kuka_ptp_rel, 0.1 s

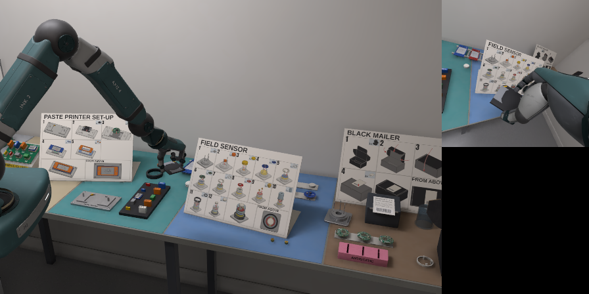R joints -47 38 111 -8 18, 437 445 1106, -9 17 -98, 84 55 2, 35, tips 15 13 124, 15 80 125, 6 45 62. Torso joints 858. Base. Camera 643 -922 1835, -3 90 -43, 100 3 -1

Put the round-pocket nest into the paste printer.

PTP_REL {A1 -1.80, A2 2.12, A3 -1.51, A4 -0.55, A5 -0.19}
GRIP(19.2)
